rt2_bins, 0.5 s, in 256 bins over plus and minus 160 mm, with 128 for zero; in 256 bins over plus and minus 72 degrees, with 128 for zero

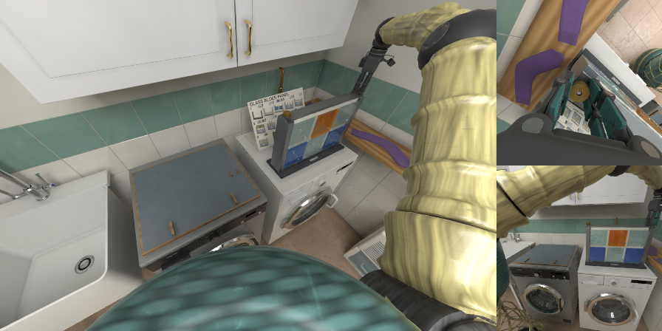R 900 -698 1218, 0 0 -100, -71 70 0, 28. Base. Head -8 48. Camera 129 -12 1588, 66 -9 -75, -14 -99 0

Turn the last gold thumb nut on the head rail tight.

0 128 128 128 128 128 111 210 128 128 128 128 128
